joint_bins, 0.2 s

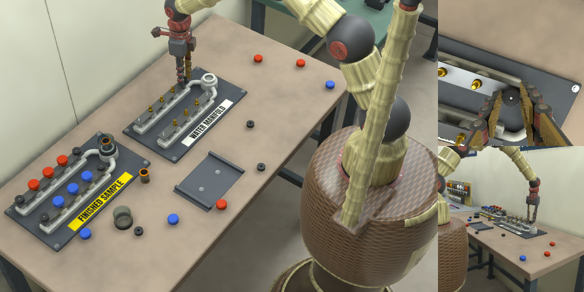R joints -4 35 23 72 0 50 156, 719 46 959, 0 0 -100, 46 -89 0, 28. Torso joints 282. Base. Camera -358 1042 2297, 44 -48 -76, -74 -67 0

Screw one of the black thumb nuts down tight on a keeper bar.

128 128 128 128 128 128 128 71 128 128 128 128
